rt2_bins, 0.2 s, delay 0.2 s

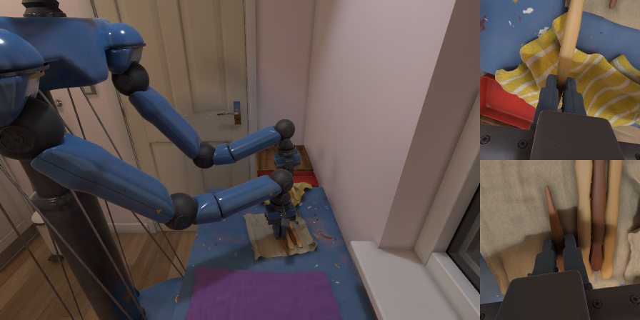R 564 42 839, 0 0 -100, 96 27 0, 13. L 615 259 925, 10 2 -99, -98 -17 -10, 11. Base. Camera 494 -612 1504, -7 87 -48, 100 6 -5

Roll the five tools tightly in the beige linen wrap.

0 129 130 136 128 128 127 228 128 128 128 128 128 128 234 128 128 128
